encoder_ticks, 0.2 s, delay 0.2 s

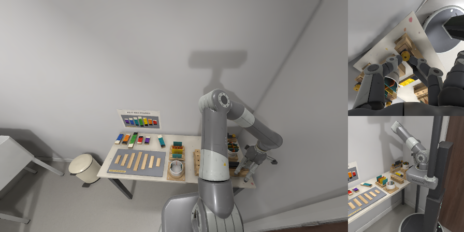R joints 6 56 -65 117 48 65 107, 323 -398 150, 0 0 -100, -62 78 0, 17, tips 0 -21 176, 30 125 157, 0 19 178, -30 125 157. Torso joints 867. Base. Camera 23 146 923, 73 -10 -67, -13 -99 0
2113,2681,1312,3377,2592,2784,3264,17,0,-21,176,30,125,157,0,19,178,-30,125,157,867,0,0,2048

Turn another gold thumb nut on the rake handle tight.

2194,2577,1431,3376,2504,2665,2794,16,0,-21,177,30,126,156,0,18,178,-30,125,157,867,0,0,2048
